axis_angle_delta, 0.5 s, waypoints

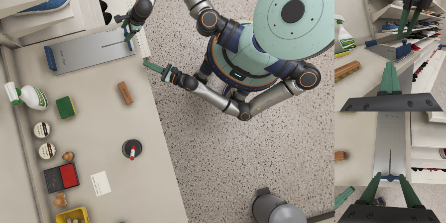R 242 -536 105, 28 -33 -90, -74 -67 2, 52. L 304 -398 41, 5 -99 -13, -100 -5 0, 0. Camera 560 -160 1289, -9 -3 -100, -49 87 1

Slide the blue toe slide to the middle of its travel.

right position: 0.0 0.0 -2.5
left position: 0.0 0.0 0.0
